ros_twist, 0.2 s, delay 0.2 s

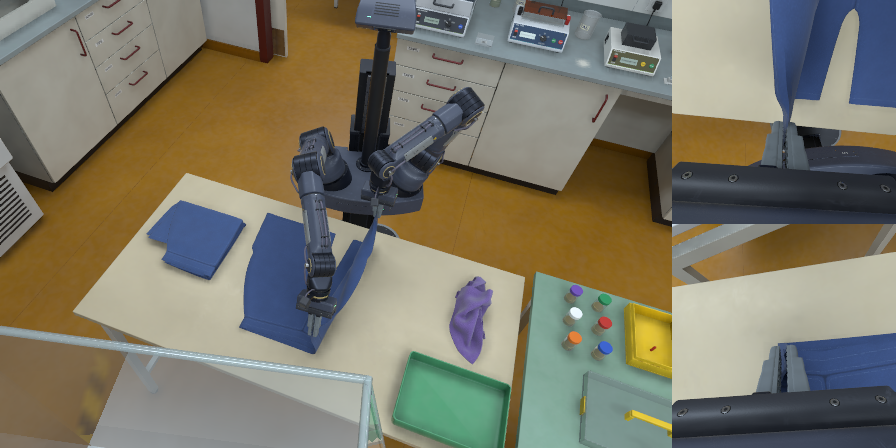R 760 -135 107, 49 -4 -87, -26 -96 -10, 6. L 352 38 206, 1 5 -100, -27 -96 -5, 3. Base. Camera 1404 -76 1410, -63 -1 -77, -8 100 5

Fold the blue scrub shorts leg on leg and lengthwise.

right_twist: {linear: {x: -0.003, y: -0.007, z: 0.002}, angular: {x: 0.00, y: 0.00, z: 0.00}}
right_gripper: {position: 0.007}
left_twist: {linear: {x: -0.003, y: -0.008, z: 0.002}, angular: {x: 0.01, y: 0.00, z: 0.00}}
left_gripper: {position: 0.000}
cmd_vel: {linear: {x: -0.076, y: -0.249}, angular: {z: 0.00}}
